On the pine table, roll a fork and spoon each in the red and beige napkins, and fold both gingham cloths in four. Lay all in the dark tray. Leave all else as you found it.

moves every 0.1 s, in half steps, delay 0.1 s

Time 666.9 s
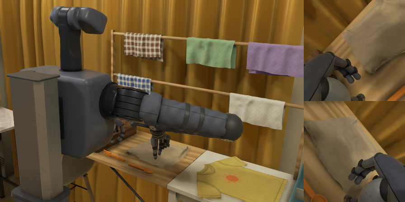C517 R511654554500600500524500597027t515526624i523568625m506568625r490540566l479539560e568591479 L462654590500600500428501430027t515474624i523433625m506432625r490460566l478461560e372589608

R473506500500512500500e493518538 L482500503t500501500i501500500m500499500r500500501
R466508500500516500500e487528548 L478498503t500495499i500503499m500502499r500500499
R461512497500518500500e482538551 L475498501t501490498i499505499m500505498r500500497l501499498
R460512498499518498500e477544555 L476498503t501485496i499507498m500507498r500500497l501499497
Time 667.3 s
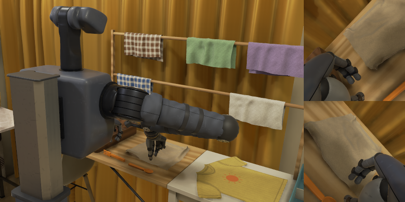C517 R506656554500600500533500594028t515525624i523568625m506568625r490540566l479539560e566595487 L459654591500600500428501430022t515471624i524435625m506433625r490460566l478461559e369588607

R460512500499518498500e473542556 L478498503t500505501i500497501m500498501r500500501l500500501
R465514500500518500500e471538550 L478496503l500500502
R468516497500516500500 L480498504t499512503l500500502
R474516497500512500500 L486498502l500500501
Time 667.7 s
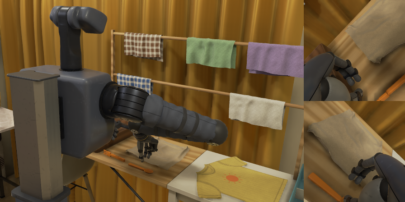C517 R497659553500600500546500589028t515525624i523568625m506568625r490540566l479539560e560604499 L454653591500600500428501430018t515468623i523436625m506435624r490460565l478461559e363587606

R483516499500510500500 L492498500
R489516499500508500500
R493520498500506500500
R498522499500504500500
